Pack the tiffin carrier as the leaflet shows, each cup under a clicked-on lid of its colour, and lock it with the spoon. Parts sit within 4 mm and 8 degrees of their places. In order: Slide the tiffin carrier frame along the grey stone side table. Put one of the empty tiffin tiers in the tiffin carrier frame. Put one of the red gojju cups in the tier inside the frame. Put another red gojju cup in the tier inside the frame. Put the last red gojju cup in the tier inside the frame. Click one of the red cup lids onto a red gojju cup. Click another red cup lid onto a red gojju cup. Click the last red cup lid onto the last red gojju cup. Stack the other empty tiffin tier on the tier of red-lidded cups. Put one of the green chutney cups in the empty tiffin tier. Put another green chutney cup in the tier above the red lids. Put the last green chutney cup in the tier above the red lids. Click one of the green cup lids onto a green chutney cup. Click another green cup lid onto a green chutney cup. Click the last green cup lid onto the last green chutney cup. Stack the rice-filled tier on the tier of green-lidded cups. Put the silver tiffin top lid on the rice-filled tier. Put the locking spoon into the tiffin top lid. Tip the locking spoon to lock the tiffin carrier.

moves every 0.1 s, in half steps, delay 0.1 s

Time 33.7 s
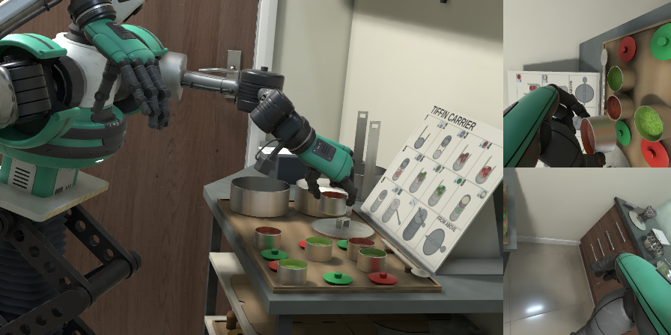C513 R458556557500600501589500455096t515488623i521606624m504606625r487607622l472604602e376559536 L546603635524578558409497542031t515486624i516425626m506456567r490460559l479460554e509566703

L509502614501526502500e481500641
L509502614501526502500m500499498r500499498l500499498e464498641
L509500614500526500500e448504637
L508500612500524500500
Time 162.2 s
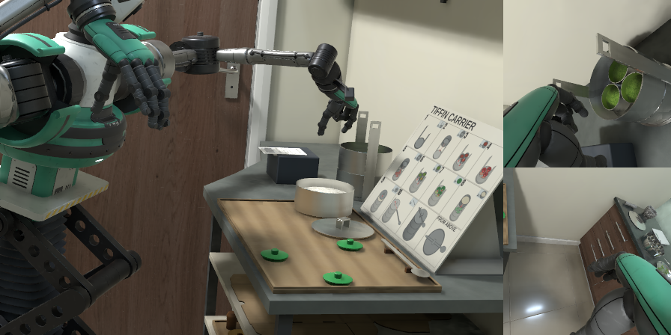C513 R458556557500600500589500455096t515488623i521606624m504606625r487607622l472604602e376559535 L558595763480591537416504445039t515490625i515416625m506456574r490460566l479461560e471556773

Lt500518499i500482499
Lt500516498i500486498
hold
hold
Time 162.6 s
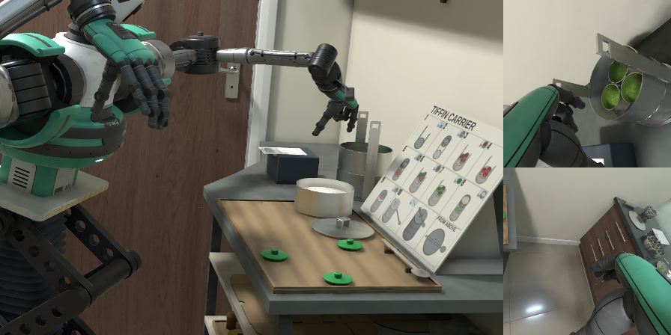C513 R458556557500600500589500455096t515488623i521606624m504606625r487607622l472604602e376559535 L558595763480591537416504445067t515508624i515397624m506456574r490460566l479461560e471556773

hold
hold
L493506472503506501500t500495501i500505501
L486514439505512502500t500490501i500511501
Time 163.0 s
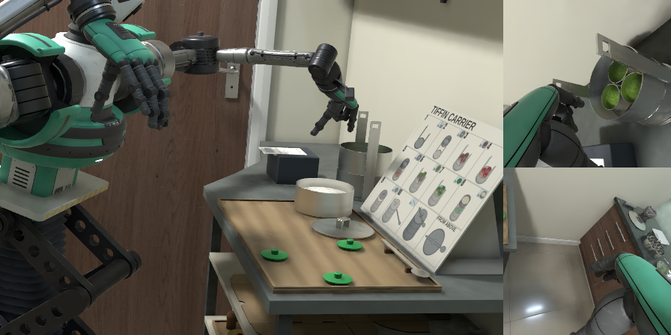C513 R458556557500600500589500454096t515488623i521606624m504606625r487607622l472604602e376559535 L558595762480591537416504445070t515512623i515397624m506456574r490460566l479461560e471556773

L482520414505516502500t500486501i500511501e519490489
L483522400506520503500t500488497i500507499e528484484
L485522391508522502500t500489492i500508491e541480475
L490524391509522504500t501487483i501509486e547482465
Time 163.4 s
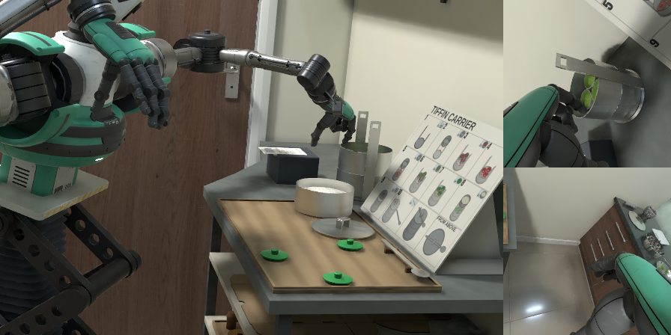C513 R458556557500600500589500454096t515488623i521606624m504606625r487607622l472604602e376558536 L554600743485588544410505458048t515496623i515410626m506456574r490460566l479461560e475554771

L496522390507522505500t501490485i501510483e552478457
L499522391507522505500t501489490i502509489
L499522391508524502500t500489496i501510495
L499522391508524502500t501489499i501510499
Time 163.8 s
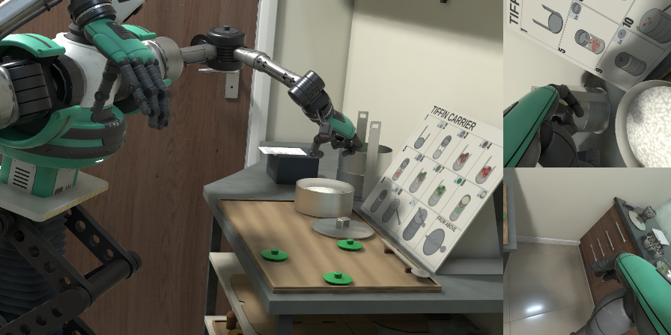C513 R458556557500600500589500454096t515488623i521606624m504606625r487607622l472604602e376559535 L553605720490585553404505474026t516482607i516424608m506456574r490460566l479461560e487550761

L500522393506524503500t500498500i500505500
L500522393506524503500t500501500i500504500e548488425
L500522393506524503500t500502500i500502500
L500520393508522502500t500498500
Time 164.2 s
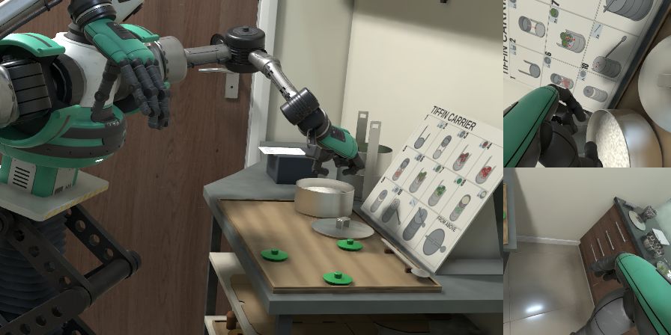C513 R459556557500600500589500455096t515488623i521606624m504606625r487607622l472604602e376559535 L554610696499581559400504492017t517477607i517432608m506456574r490460566l479461560e498548746

L500524393508522502500i500500501
L504526392508524502500t500498499i500503499r500500499l500500499e530504410
L506532396506524503500t500499500i500501500r500499500l501500500e524510408
L510534398506522503500t500499499i500502499r500500499e517518412
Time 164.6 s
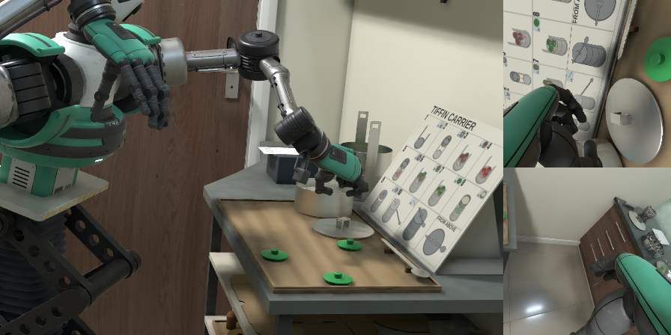C513 R458557557500600500589500454096t515488623i521606624m504606625r487607622l472604602e376559535 L554615673507577564400502509014t517474606i517434607m506456574r490460566l478461559e506549726

L515536407506520503500t501499500i500499500r500500501e510522416
L517536420505520502500e505522426
L514532439504516500500
L512524459503510501500
